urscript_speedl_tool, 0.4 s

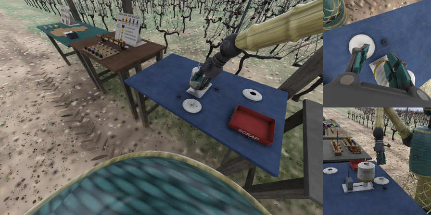R 208 382 510, -31 93 20, -18 -27 95, 52. Base. Camera 557, 0 76 65, 100 0 0

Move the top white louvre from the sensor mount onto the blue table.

speedl(in_tool([0.004, 0.090, -0.085, -0.47, 0.24, 0.88]), a=5)
rq_move(136)
set_base([0.000, 0.000, 0.000])
